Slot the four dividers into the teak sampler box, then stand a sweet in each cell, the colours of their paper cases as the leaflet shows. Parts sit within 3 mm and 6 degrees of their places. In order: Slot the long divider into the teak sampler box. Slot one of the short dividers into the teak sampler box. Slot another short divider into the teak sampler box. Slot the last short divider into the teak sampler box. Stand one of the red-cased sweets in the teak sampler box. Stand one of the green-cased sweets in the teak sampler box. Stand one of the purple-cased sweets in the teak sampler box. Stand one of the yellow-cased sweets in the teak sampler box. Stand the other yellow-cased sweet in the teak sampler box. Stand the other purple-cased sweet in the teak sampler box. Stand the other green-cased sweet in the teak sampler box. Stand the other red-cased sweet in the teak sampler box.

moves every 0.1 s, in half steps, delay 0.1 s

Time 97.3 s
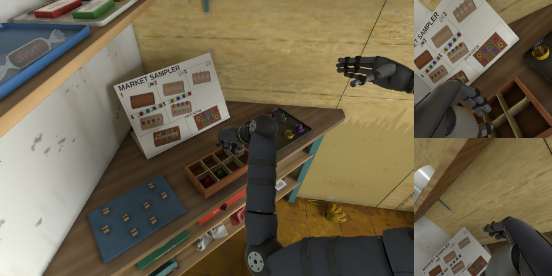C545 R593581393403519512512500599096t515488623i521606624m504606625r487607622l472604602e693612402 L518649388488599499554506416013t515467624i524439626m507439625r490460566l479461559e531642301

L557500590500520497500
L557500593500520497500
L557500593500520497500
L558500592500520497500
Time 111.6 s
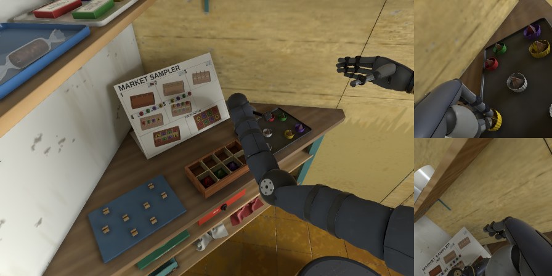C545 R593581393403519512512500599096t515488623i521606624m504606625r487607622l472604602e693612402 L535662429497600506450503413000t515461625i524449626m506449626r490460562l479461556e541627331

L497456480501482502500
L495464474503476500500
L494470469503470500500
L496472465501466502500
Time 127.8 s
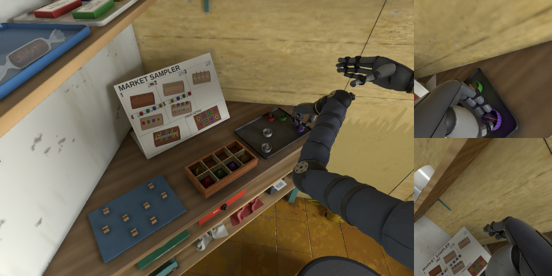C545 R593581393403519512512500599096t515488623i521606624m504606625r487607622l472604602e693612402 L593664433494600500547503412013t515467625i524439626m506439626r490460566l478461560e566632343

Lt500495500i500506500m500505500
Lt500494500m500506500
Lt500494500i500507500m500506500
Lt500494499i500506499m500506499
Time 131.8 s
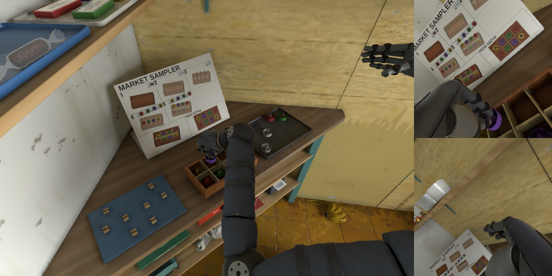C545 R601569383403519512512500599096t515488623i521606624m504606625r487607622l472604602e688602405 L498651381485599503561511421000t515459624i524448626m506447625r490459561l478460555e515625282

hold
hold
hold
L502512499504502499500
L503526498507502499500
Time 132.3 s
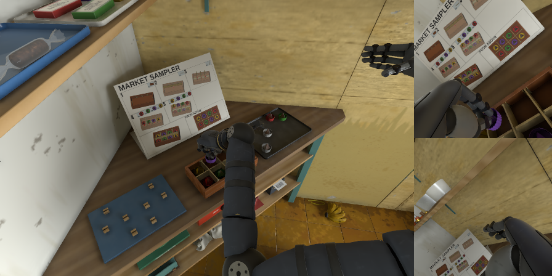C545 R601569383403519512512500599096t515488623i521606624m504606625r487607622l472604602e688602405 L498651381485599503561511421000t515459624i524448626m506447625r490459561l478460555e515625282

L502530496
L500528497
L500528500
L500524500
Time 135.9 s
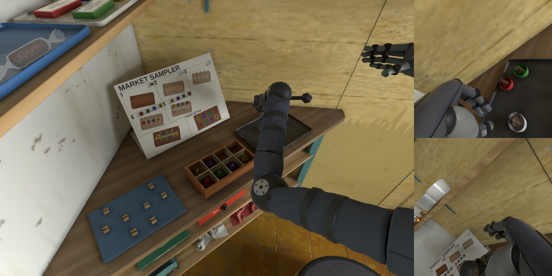C545 R601569383403519512512500599096t515488623i521606624m504606625r487607622l472604602e688602405 L554648430493600507495506400013t515467624i524439626m507439625r490460566l479461559e536624328

L581506569497530500500
L574522566499530498500
L565536558499528498500
L550544545499524498500
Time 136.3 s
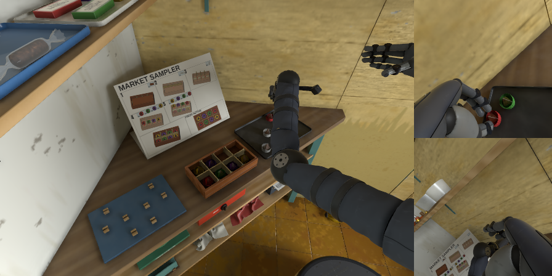C545 R601569383403519512512500599096t515488623i521606624m504606625r487607622l472604602e688601405 L571650445495600505473504404013t515467624i524439626m507439625r490460566l479461559e551619343

L533542530502518499500
L515528513
hold
L497502500500500500500
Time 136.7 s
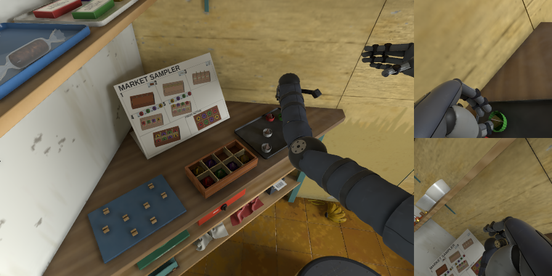C545 R602569383403519512512500599096t515488623i521606624m504606625r487607622l472604602e688602405 L579658452496600505460504408013t515467624i524439626m507439625r490460566l479461559e562616349

hold
hold
L502512499500502500500
L502524499500504500500
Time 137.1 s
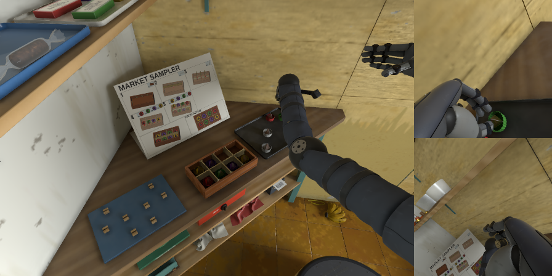C545 R601569383403519512512500599096t515488623i521606624m504606625r487607622l472604602e688602405 L579659452496600505460503408013t515467624i524439626m507439625r490460566l479461559e562616349

L500526500500504500500
L500520500e500500500
L502512499
hold
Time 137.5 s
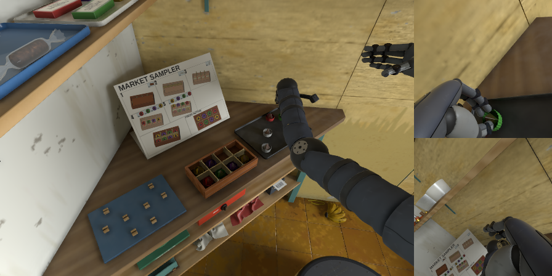C545 R601569383403519512512500599096t515488623i521606624m504606625r487607622l472604602e688602405 L579664452496600505458503409013t515467624i524439626m507439625r490460566l479461559e563617349

hold
hold
Lt500495500i499507499m500505500
hold
Lt500495500i500506500m500506500
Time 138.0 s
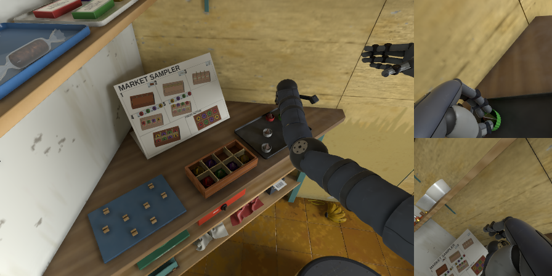C545 R601569383403519512512500599096t515488623i521606624m504606625r487607622l472604602e688602405 L579664452496600505458503409008t515465624i524443626m507441626r490460566l479461559e563617349

Lt500495500i500505500m500506500
Lt500496500i500504500m500506500
Lt500498500i500502500m500502500
Lt500496498i499502499m499502498r500500499l500500499
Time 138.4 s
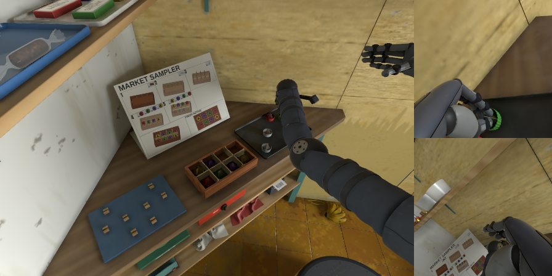C545 R601569383403519512512500599096t515488623i521606624m504606625r487607622l472604602e688602405 L579664452496600506458503409000t515461625i524448626m507447627r490460566l479461559e563617349

Lr500500497l500500498
Lt500494498i499504499m500504498l500500497
Lr500500497
L500490500
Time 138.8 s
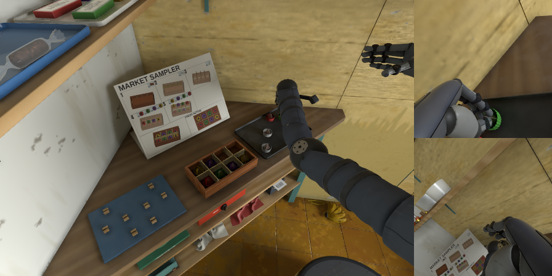C545 R601569383403519512512500599096t515488623i521606624m504606625r487607622l472604602e688602405 L579664452496600505458503409000t515461624i524448626m506448625r490460563l478460557e563617349

L500478500
L495462496500498500500r500499499l501499499
L488452491500494500500
L476446478501486502500
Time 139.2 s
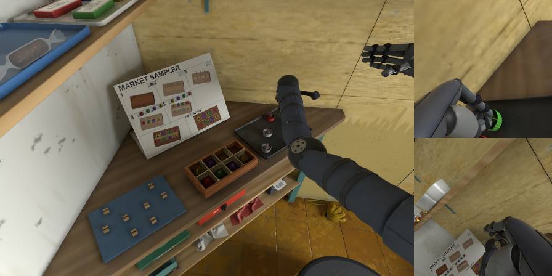C545 R602569383403519512512500599096t515488623i521606624m504606625r487607622l472604602e688602405 L579658451496600505459503409000t515461624i524449626m507448625r490460562l479460556e561616349

L462448464501478502500
L445456449501470502500
L432466439503466500500
L426480434503466500500
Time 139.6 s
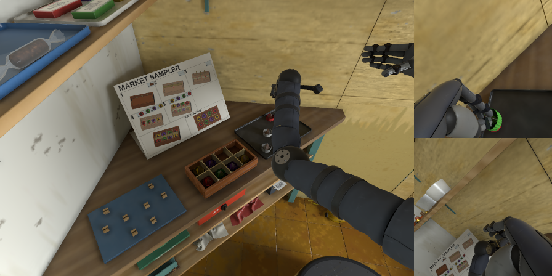C545 R601569383403519512512500599096t515488623i521606624m504606625r487607622l472604602e688602405 L569648443494600506477505403000t515461624i524449626m507448625r490459561l479460555e549618342

L422492432501466502500e434516437
L420498430498466501500
L420500430500468500500
L422502429501468502500
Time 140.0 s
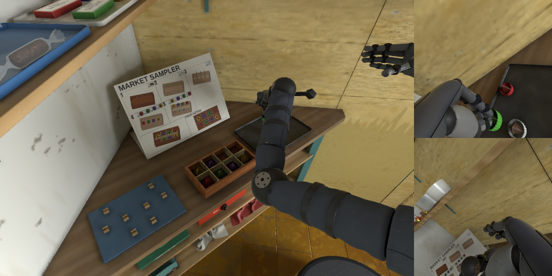C545 R601569383403519512512500599096t515488623i521606624m504606625r487607622l472604602e688602405 L552646428491599506502506400000t515461624i524449626m507448625r490459561l479460555e535622329

L422502429501466502500
L423500430501466502500
L422500432500468503500
L422502432500468503500
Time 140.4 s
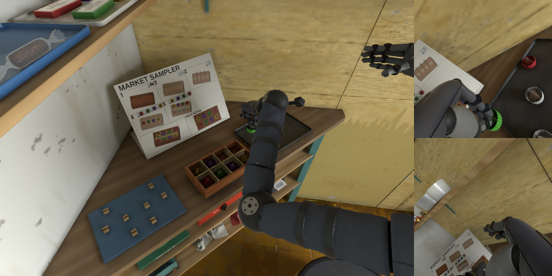C545 R601569383403519512512500599096t515488623i521606624m504606625r487607622l472604602e688602405 L536646412489599506526508404000t515461624i524449626m507448625r490459561l479460555e526625314

L422502432501468502500e468494436
L425504432501468502500
L426508434501468502500
L437518442501470502500
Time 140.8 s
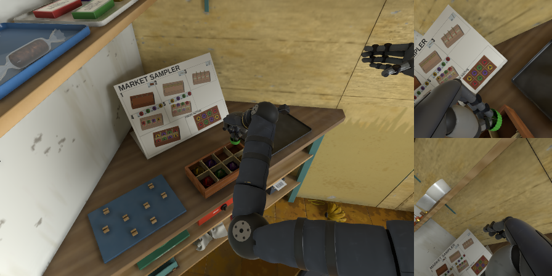C545 R601569383403519512512500599096t515488623i521606624m504606625r487607622l472604602e688602405 L519647398487599504548510413000t515461624i524449626m507448625r490459561l479460555e519624300

L451522457501476502500
L469518473498486501500
L486508488498494501500
hold
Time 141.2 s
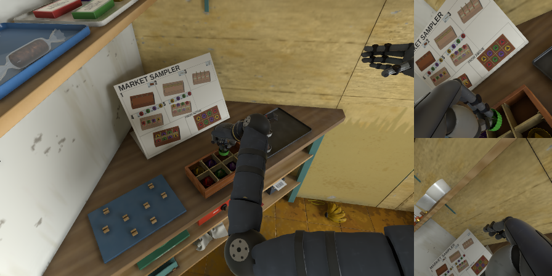C545 R601569383403519512512500599096t515488623i521606624m504606625r487607622l472604602e688602405 L509651389485599502561511421000t515461624i524449626m507448625r490459561l479460555e517625291

hold
hold
hold
L498512501
L498526501499500498500
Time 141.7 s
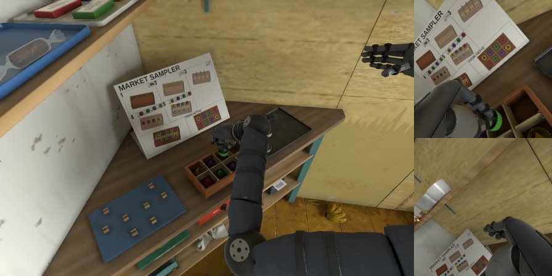C545 R601569383403519512512500599096t515488623i521606624m504606625r487607622l472604602e688602405 L509651389485599502561511421000t515461624i524449626m507448625r490459561l479460555e517625291

L500532500
L500530500
L500526500
L502522499
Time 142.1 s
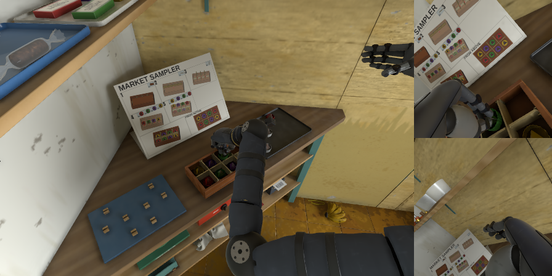C545 R601569383403519512512500599096t515488623i521606624m504606625r487607622l472604602e688601405 L509657389486599502561510421000t515461624i524449626m507448625r490459561l479460555e518627291

L500514497
hold
hold
hold
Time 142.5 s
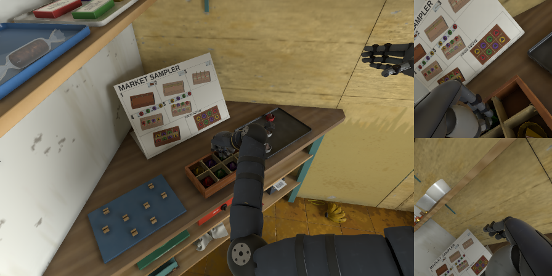C545 R601569383403519512512500599096t515488623i521606624m504606625r487607622l472604602e688601405 L509660389486599502561510421000t515461624i524449626m507448625r490459561l479460555e518628290

L500498500t500497499i500502499m500501499
Lt500501500i500501500m500501500
L501496502t500502500i500498500m500498500
Lt500503500i500496500m500497500
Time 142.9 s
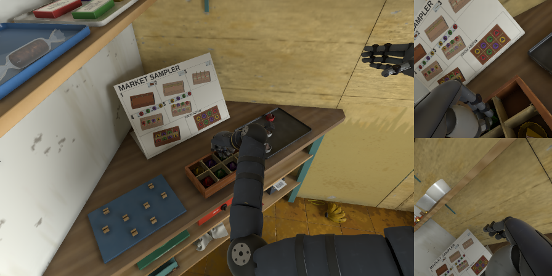C545 R601569383403519512512500599096t515488623i521606624m504606625r487607622l472604602e688602405 L509660389486599502561510421000t515461625i524449626m507448625r490459561l479460555e518628290

L500496500t500504500i500497500m500495500
Lt500506500i500488501m500492500r500500501l500500501
L500494500t500503500i500489500r500500502l500501502
L501488502i500491500l500501503
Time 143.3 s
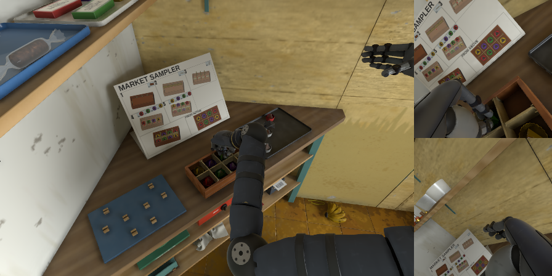C545 R601569383403519512512500599096t515488623i521606624m504606625r487607622l472604602e688602405 L509659389486599502561510421009t515467625i523444627m507441625r490459562l479460556e518627290

L506472505500504500500i501497499r500500502
L514458515500508500500r500500502l500500502
L529458531499514498500e499484534
L545468549499520498500r500500502
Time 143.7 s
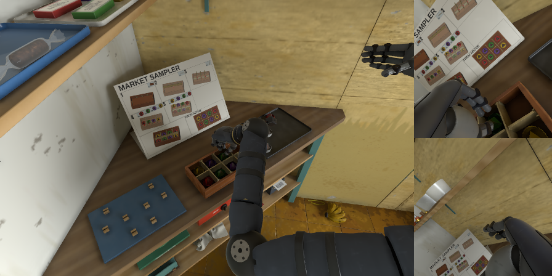C545 R601569383403519512512500599096t515488623i521606624m504606625r487607622l472604602e688602405 L511654391486599502559510420013t515467625i524439626m507439625r491459564l479461559e518626292

L559480566499526498500
L570486577498532497500
L575494581498534497500l500501500
L575498581499532498500
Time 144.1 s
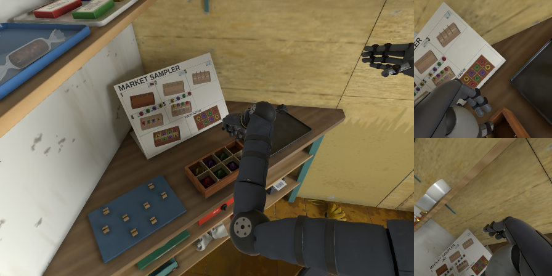C545 R601569383403519512512500599096t515488623i521606624m504606625r487607622l472604602e688602405 L522649404488599503542508410013t515467625i524439625m507439625r491459566l479460559e521625305

L574500579499532498500
L572498580500534497500
L574498582500532497500
L574500582499532498500
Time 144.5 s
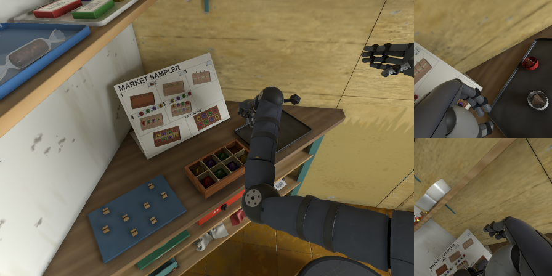C545 R601569383403519512512500599096t515488623i521606624m504606625r487607622l472604602e688602405 L539648422491599504519506402013t515467625i524439625m507439625r491459566l478461559e529624321

L572502580499532498500
L570508577500532497500
L566522573500534497500
L559536563499532498500
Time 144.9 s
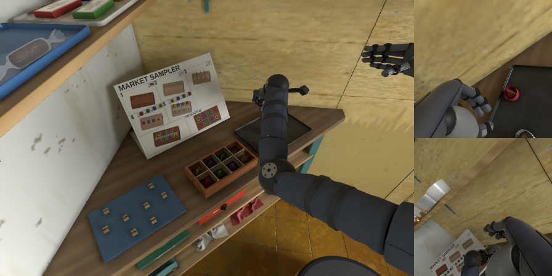C545 R601569383403519512513500599096t515488623i521606624m504606625r487607622l472604602e688602405 L554649439493600504495504400013t515467625i524439625m507439625r491459566l478461559e542619336

L545544549499526498500
L530544532502520499500
L513528517
hold
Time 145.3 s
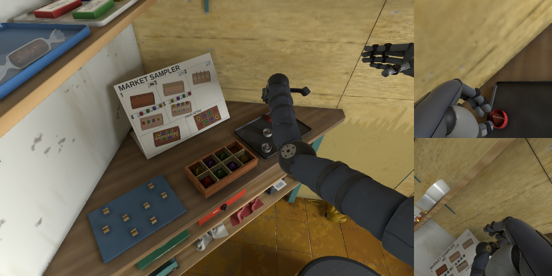C545 R602569384403519512512500599096t515488623i521606624m504606625r487607622l472604602e688602405 L565657450495600504475503403013t515467625i524439625m507439625r491459566l478461559e555616346

L500500500500500500500
L499500498
hold
L499502498
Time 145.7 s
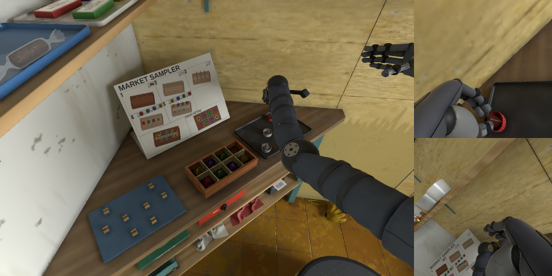C545 R601569383403519512512500599096t515488623i521606624m504606625r487607622l472604602e688602405 L565659451495600505474503404013t515467625i524439625m507439625r491459566l478461559e556616347

L497514500500502500500
L498526501500504500500
L501526502
L500520500
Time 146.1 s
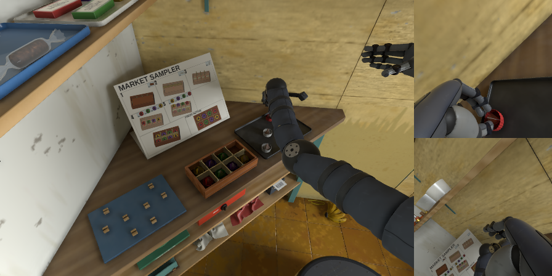C545 R601569383403519512512500599096t515488623i521606624m504606625r487607622l472604602e688602405 L565662451496600504472503404013t515467625i524439625m507439625r491459566l478461559e557616347

L500510500
hold
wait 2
Lt500496500i500504500m500504500
Lt500495500i500505500m500505500
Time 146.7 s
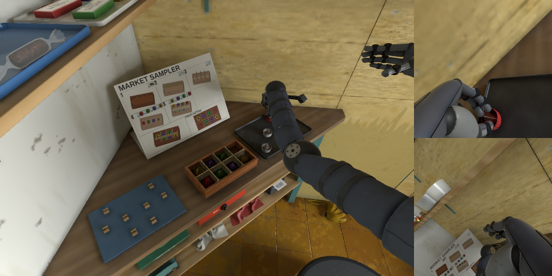C545 R601569383403519512512500599096t515488623i521606624m504606625r487607622l472604602e688602405 L565664451496600505472503404013t515467624i524439625m507439625r491459566l478461559e558617347

Lt500495500i500505500m500505500
Lt500495500i500506500m500505500
Lt500495500i499506500m500505500
Lm500503500
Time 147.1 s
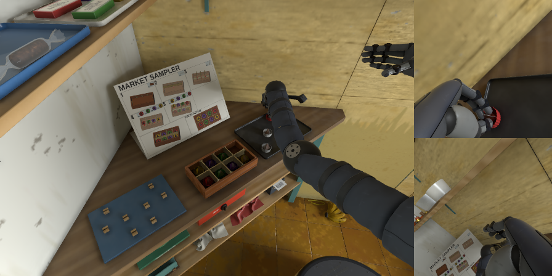C545 R601569383403519512512500599096t515488623i521606624m504606625r487607622l472604602e688602405 L565664451496600505472503404002t515462625i524445626m507445625r491459566l478461559e558617347

Lt500495498i499503499m499502499r500500499l501499499
Lr500500497l501499498
Lt500493498i499504499m500504499l501500497
Lr499500497l500500498
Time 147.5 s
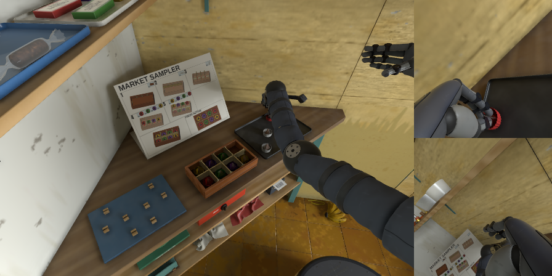C545 R601569383403519512512500599096t515488623i521606624m504606625r487607622l472604602e688602405 L565664451496600505472503404000t515460624i524447626m506447625r491459565l479461558e558617347

L500496500
L500484500r500499498l500499499
L499468498
L493454491503494500500e467490490
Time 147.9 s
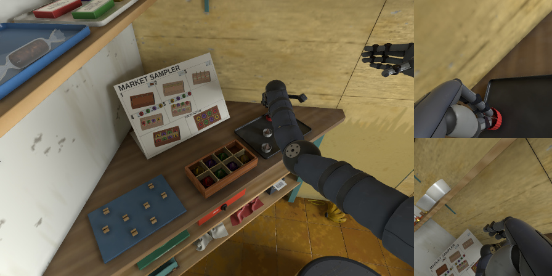C545 R601569383403519512512500599096t515488623i521606624m504606625r487607622l472604602e688602405 L565663451496600504472503404000t515460625i524448626m507448626r490459562l479460556e557617347

L484446479503486500500e454496480
L472448464501478502500
L459452451501472502500
L449464438501466502500
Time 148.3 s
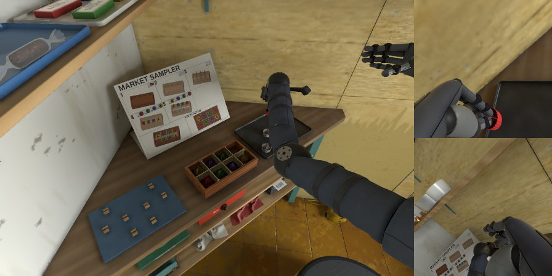C545 R601569383403519512512500599096t515488623i521606624m504606625r487607622l472604602e688602405 L562652447494600506481505402000t515459625i524448626m507448626r490459561l479460556e549616343

L443474430501464502500
L437488425501464502500
L434496422501464502500
L434500422501462502500
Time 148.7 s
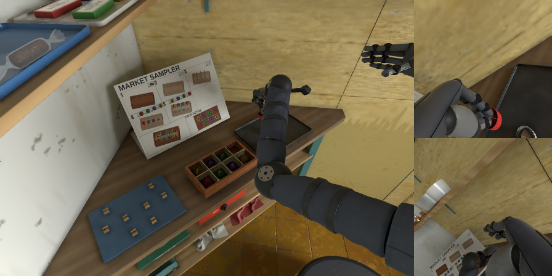C545 R601569383403519512512500599096t515488623i521606624m504606625r487607622l472604602e688602405 L550646432491599506507506400000t515459625i524448626m507448626r490459561l479460556e536620330

L434500422501462502500
L434502422501464502500
L434504422500464503500e463506435
L434508422500462503500e467504437
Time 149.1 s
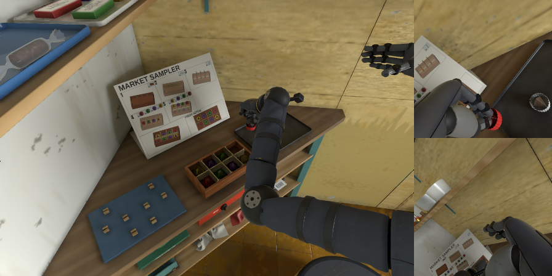C545 R601569383403519512512500599096t515488623i521606624m504606625r487607622l472604602e688602405 L536646416489599505534509406000t515459625i524448626m507448626r490459561l479460556e526624316

L438514427501464502500e475506441
L451520440501470502500
L464522457500478503500
L481516479498488501500
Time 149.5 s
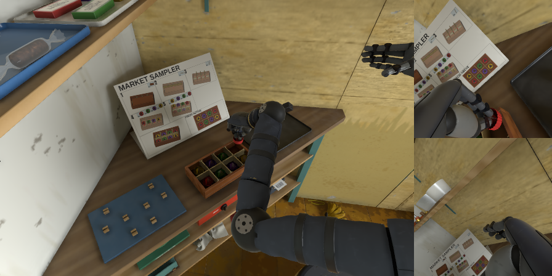C545 R601568383403519512512500599096t515488623i521606624m504606625r487607622l472604602e688602405 L523649400486599504556511418000t515459625i524448626m507448626r490459561l479460556e521626303

hold
L500500500
hold
L502502499
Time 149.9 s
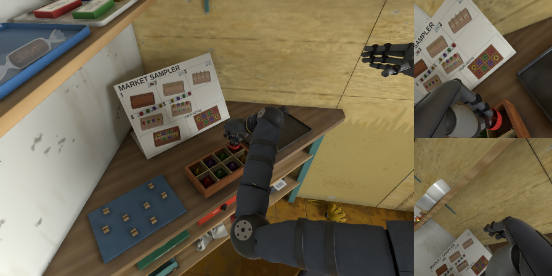C545 R601569383403519512512500599096t515488623i521606624m504606625r487607622l472604602e688602405 L520651397486599503561511421000t515459625i524448626m507448626r490459561l479460556e520626301

L500514497
L500526497499498498500
L499530498
L500528500
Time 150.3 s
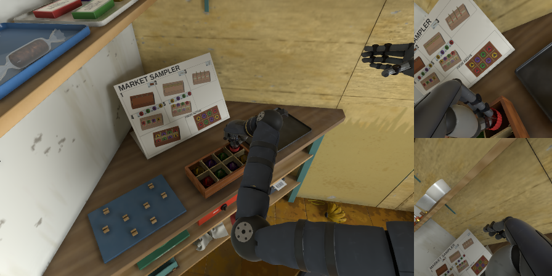C545 R601569383403519512512500599096t515488623i521606624m504606625r487607622l472604602e688602405 L520654397486599502561510422000t515459625i524448626m507448626r490459561l479460556e521627300

L500526500
L500522500
L502512499
L502504499
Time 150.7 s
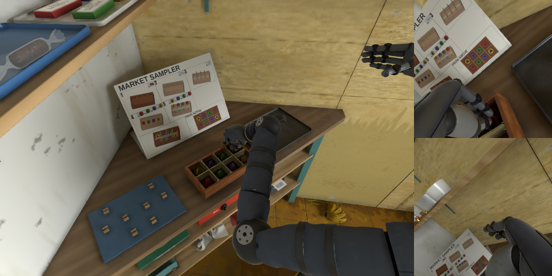C545 R601569383403519512512500599096t515488623i521606624m504606625r487607622l472604602e688602405 L520660397486599502561510422000t515459625i524448626m507448626r490459561l479460556e522629300

hold
hold
Lt501497499i500502499m500501499
L500498500t500499500i500501500m500501500
Lt500502500i500498500m500498500
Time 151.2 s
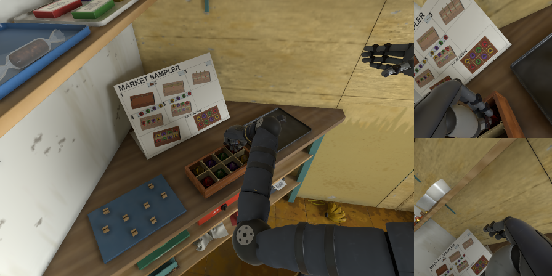C545 R601569383403519512512500599096t515488623i521606624m504606625r487607622l472604602e688602405 L520660397486599502561510422000t515460625i524448626m507447626r490459561l479460556e522630299

Lt500503500i500496500m500497500
Lt500504500i500495501m500496500
Lt500507500i501490499m500492500r500500501l500500501
Li500490500r500500502l500500502
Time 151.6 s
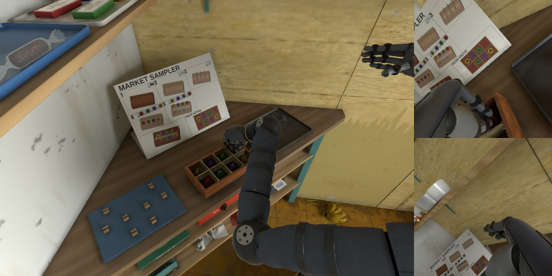C545 R601569383403519512512500599096t515488623i521606624m504606625r487607622l472604602e688602405 L520660397486599502561510422003t515463625i524446627m507444626r490459561l479460556e522630299

Lt500503499m500496499l500501503
Li500498499r500500502
hold
Lr500500502l500500501
L500498500m499501500r500501501
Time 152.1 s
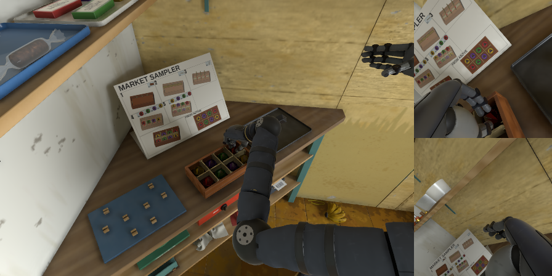C545 R601569383403519512512500599096t515488623i521606624m504606625r487607622l472604602e688602405 L520660397486599502561510422013t515467624i524439625m507438625r490459565l478461559e522630299

Lr500501501
L500498500
L500496500
L500494500
L500484500
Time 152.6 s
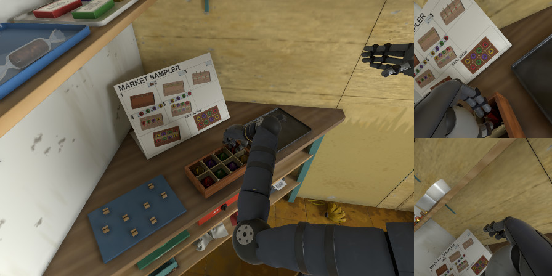C545 R601569383403519512512500599096t515488623i521606624m504606625r487607622l472604602e688602405 L520659397486599502561510422013t515467624i524439625m506439625r491460566l478461559e522630300

L499464498
L489444489505500494500
L472428471509502483500e469466460
L453426453513504475500
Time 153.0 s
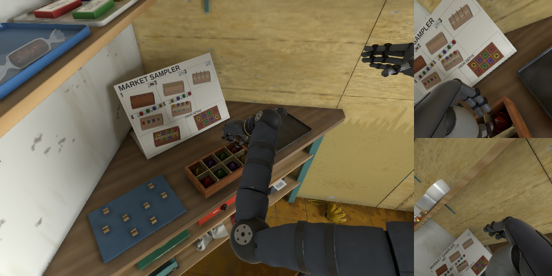C545 R602569384403519512512500599096t515488623i521606624m504606625r487607622l472604602e688602405 L519650395490599504562510422013t515467624i524439625m506439625r491460566l478461559e520627299

L443430443515504471500
L437444435517504469500
L432458431518504468500
L428472427518504468500
